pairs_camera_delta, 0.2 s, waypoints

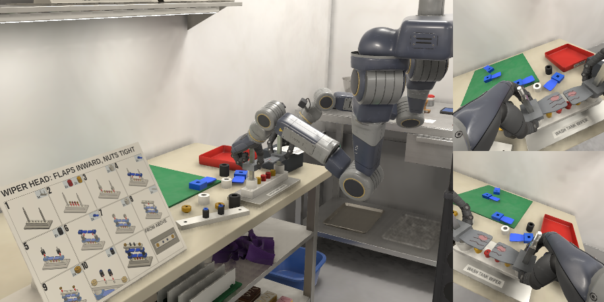R 182 10 1845, -21 98 -4, -83 -15 53, 38, tips 15 19 124, 24 73 125, 6 73 125, -9 40 61, -21 39 56. L 77 40 1692, 20 80 56, 83 16 -53, 38, tips 15 -20 124, 24 -73 125, 6 -73 125, -10 -40 61, -21 -39 55. Base. Camera 1509, 0 -96 -28

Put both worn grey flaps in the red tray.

R: position x=+0 y=-27 z=-9 grip=-15 thumb thumb_x=+1 thumb_y=+14 thumb_z=-3 index index_x=-1 index_y=-8 index_z=-2 middle middle_x=+0 middle_y=-9 middle_z=-2 ring ring_x=+0 ring_y=+0 ring_z=-2 little little_x=+0 little_y=+0 little_z=-2 | L: position x=+1 y=-44 z=-13 rotation rx=-0.1 ry=+0.0 rz=+0.0 grip=-15 thumb thumb_x=+1 thumb_y=-14 thumb_z=-3 index index_x=-1 index_y=+8 index_z=-2 middle middle_x=+0 middle_y=+7 middle_z=-2 ring ring_x=+0 ring_y=+0 ring_z=-2 little little_x=+0 little_y=+0 little_z=-1 | base forward=+0 left=+0 turn_left=+0.0
